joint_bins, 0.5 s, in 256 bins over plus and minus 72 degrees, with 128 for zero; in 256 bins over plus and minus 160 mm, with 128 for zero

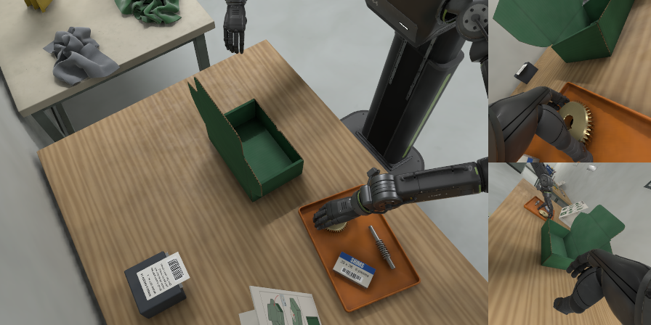R joints 46 84 -63 119 -78 36 146, 431 -269 954, 9 11 -99, 57 81 14, 46, tips 12 10 105, 17 69 105, 3 68 105, -11 69 102, -23 71 91. L joints 32 65 -60 98 61 -33 3, 483 299 800, 0 1 -100, -87 50 1, 81, tips 12 10 103, 18 -89 104, 3 -89 105, -11 -90 102, -24 -88 86. Torso joints 754. Base. Camera 864 566 1872, -21 -45 -87, -85 52 -6

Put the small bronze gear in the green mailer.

128 128 128 128 128 128 128 147 128 128 128 128 128 128 128 128 128 128 128 128 128 128 128 128 128 128 128 128 128 128 182 128 119 129 128 136 128 128 135 128 128 133 128 127 132 130 128 128 128 128
